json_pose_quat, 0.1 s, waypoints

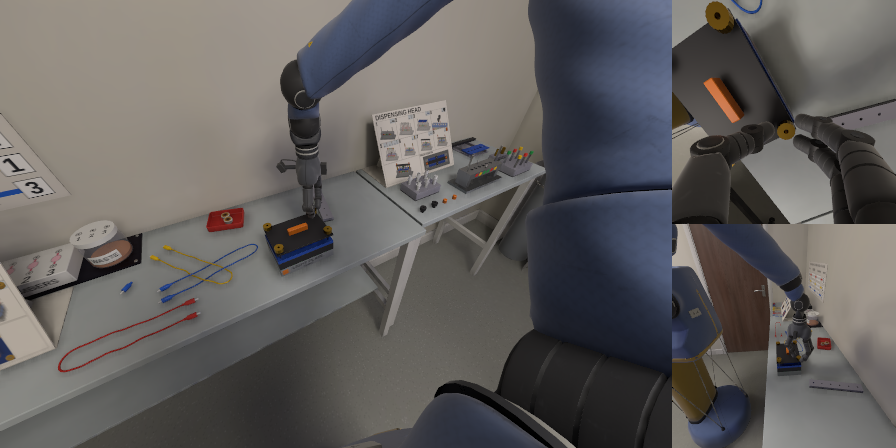R 720 -207 123, 0 0 -100, 90 -44 0, 25, tips 0 -24 176, 15 23 178, -15 23 178. Base. Camera 133 -38 591, 69 -29 -66, -39 -92 0
{"arm": {"position": [0.720, -0.207, 0.123], "rotation": [0.002, 0.849, 0.529, -0.001], "gripper": 0.025, "thumb": [0.000, -0.024, 0.176], "index": [0.015, 0.023, 0.178], "middle": [-0.015, 0.023, 0.178]}, "base": [0.000, 0.000, 0.000]}

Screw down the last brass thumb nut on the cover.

{"arm": {"position": [0.720, -0.208, 0.123], "rotation": [0.002, 0.846, 0.533, -0.002], "gripper": 0.024, "thumb": [0.000, -0.022, 0.176], "index": [0.015, 0.021, 0.178], "middle": [-0.015, 0.020, 0.178]}}
